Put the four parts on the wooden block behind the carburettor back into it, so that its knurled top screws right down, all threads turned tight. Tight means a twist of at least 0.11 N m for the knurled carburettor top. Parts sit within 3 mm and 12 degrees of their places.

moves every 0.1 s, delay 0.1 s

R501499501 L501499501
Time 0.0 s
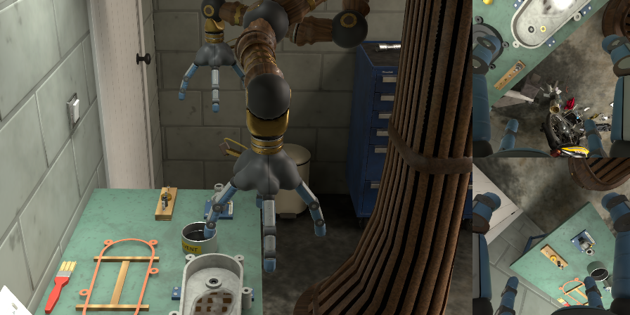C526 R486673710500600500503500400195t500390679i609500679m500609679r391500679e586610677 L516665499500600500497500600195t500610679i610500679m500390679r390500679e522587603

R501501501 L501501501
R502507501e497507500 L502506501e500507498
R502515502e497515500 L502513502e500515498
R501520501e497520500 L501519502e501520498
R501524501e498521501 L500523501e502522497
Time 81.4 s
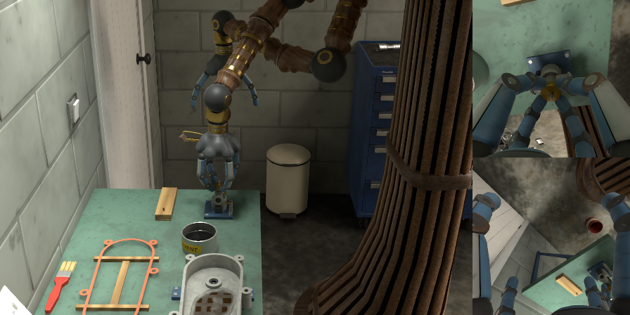C526 R493693745500600500503500400195t500390679i609500679m500609679r391500679e574638680 L490725654500600500452500588027t500524679i524500679m501477678r477500679e546590715

L502498500500540500500e500503499
L502499500500540500500e498502498
L502499500500539500500e496500497
L501498500500539500500e498501498
L501498500500540500500e499503498
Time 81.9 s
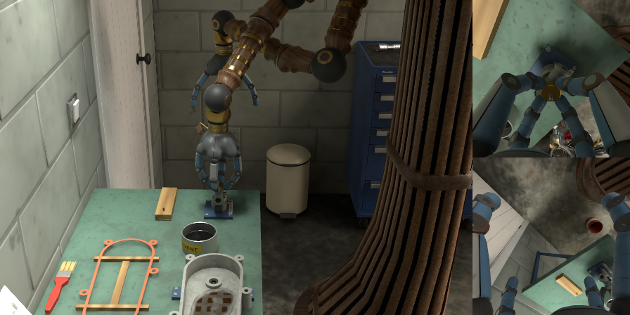C526 R493693745500600500503500400195t500390679i609500679m500609679r391500679e574638680 L490725654500600500527500596027t500523679i524499679m501476679r477499679e546590715

L502499500500540500500e499503498
L502499500500539500500e496499497
L502498500500539500500e495498497
L502498500500540499500e496499497
L502499500500540499500e497501497
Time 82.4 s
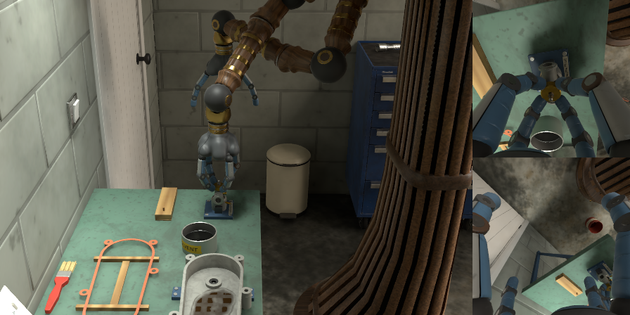C526 R493693745500600500503500400195t500390679i609500679m500609679r391500679e574638680 L490725654500600500587500549027t500523679i524499679m500476679r477499679e546590715

L502499500500540500500e498502498
L502498500500539500500t500490495i485503492m500516492r516502492e499502499
L502498500500539500500e498502498
L502499500500540500500e497501497
L502498500500540500500e497500497
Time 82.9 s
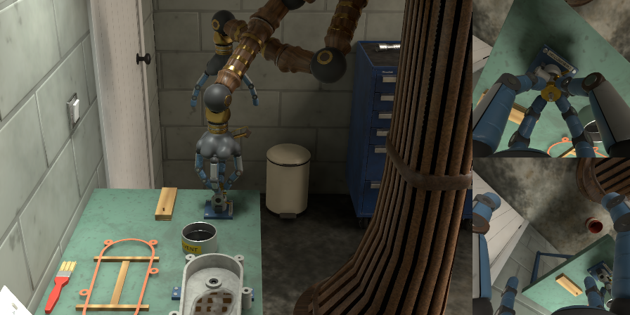C526 R493693745500600500503500400195t500390679i609500679m500609679r391500679e574639680 L490725654500600500597500474027t500523679i524499678m500476679r477500679e547591715

L502498500500540500500e496499497
L502499500500540499500e496500497
L502498500500539499500e499503498
L502498500500536500500e498501498
L502499500500532500500i486504493m503515492r516499492e497500498
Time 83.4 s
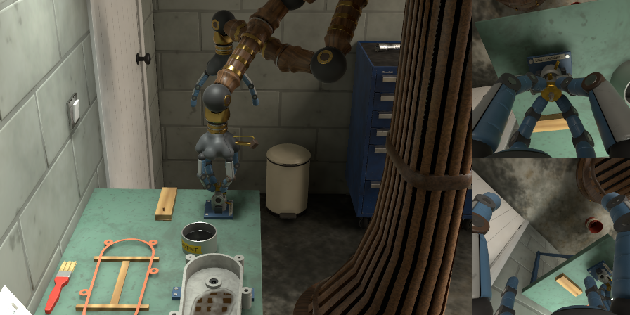C526 R493693745500600500503500400195t500390679i609500679m500609679r391500679e574638680 L490725654501600500557500418027t500524679i524499678m499476679r476501679e546591715

L502499499500527500500e498501498
L501498499500523500500i487504494m505515492r517496491e498501498
L501499500500519500500e496499497
L501499500500514500500
L502499500500508500500i486507493m508515492r517493491
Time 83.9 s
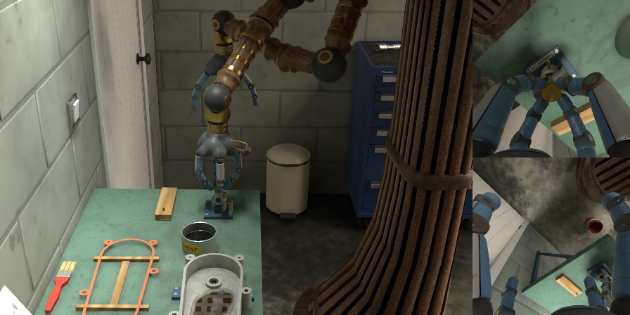C526 R493693745500600500503500400195t500390679i609500679m500609679r391500679e574638680 L490725654500600500509500400027t500524679i524498678m496476678r476504679e546590714

Li486508493r516491492
hold
Li486508493m510515492r516490492
Lt500493497i491502496m504510495r510496495
L502498500t500499499i498499499m501503499r502499499
Lt500501500i501497500m500499500r499500500
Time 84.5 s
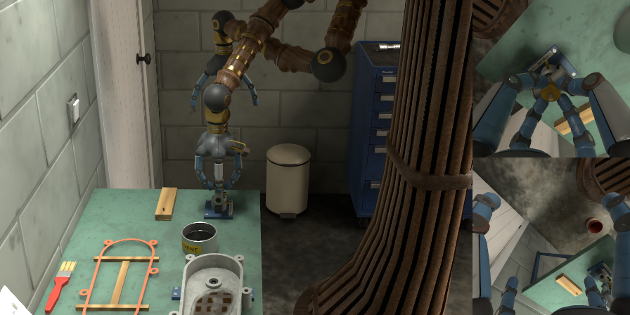C526 R493693745500600500503500400195t500390679i609500679m500609679r391500679e574638680 L489725654500600500505500400027t500523679i524503678m496476679r477504679e546591715

L502497501t500502500i501498500r499500500
L502495501t500502500i502499500m501498500r498500500
L502492500t500502500i503500500m501498500r498500500
L501486499t500507500i507499500m501494500r493498499e506503504
L501476498t500507500i507499500m503493500r492497499e509501507
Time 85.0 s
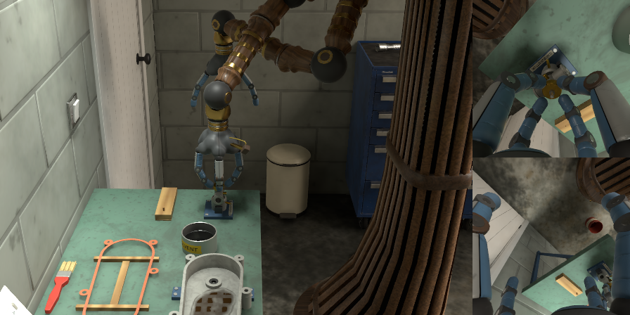C526 R493693745500600500503500400195t500390679i609500679m500609679r391500679e574638680 L490722654500600500505500400034t500527679i527501679m496473679r473505680e547589715

L501467495r494496499
L501461489m503497500
L502460483r500498500e492479500
L502466483e491482498
L502474485e492488497
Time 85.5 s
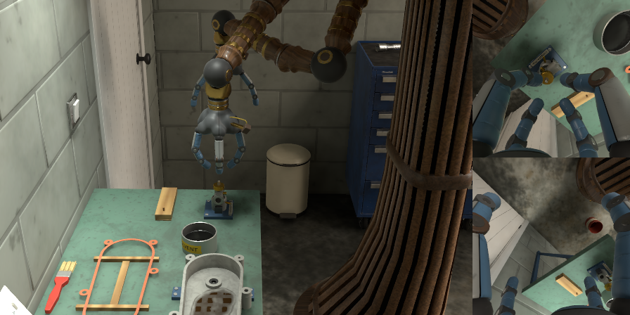C526 R493693745500600500503500400195t500390679i609500679m500609679r391500679e574638680 L490703649500600500504500400046t500533679i533500679m499467679r466500679e549583719

L502482489e493491497
L502488493
L501492495
L501495497
L501497498
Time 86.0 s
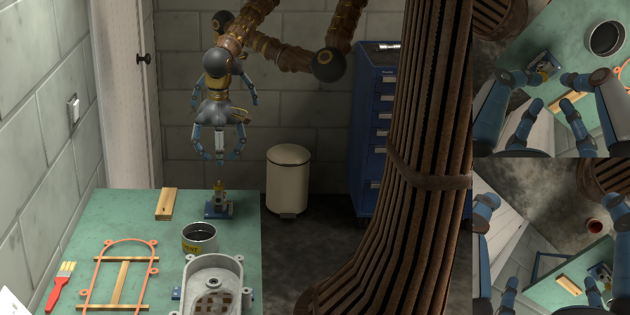C526 R493693745500600500503500400195t500390679i609500679m500609679r391500679e574638680 L490695644500600500505500400046t500533679i533500679m500467679r467500679e547578719

hold
hold
hold
hold
hold
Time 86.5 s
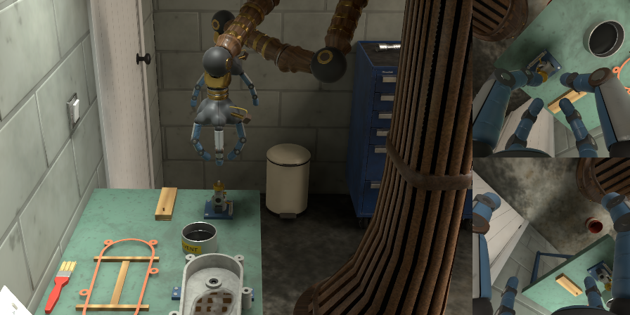C526 R493693745500600500503500400195t500390679i609500679m500609679r391500679e574638680 L490695644500600500505500400046t500533679i533500679m500467679r467500679e547577719

hold
hold
hold
hold
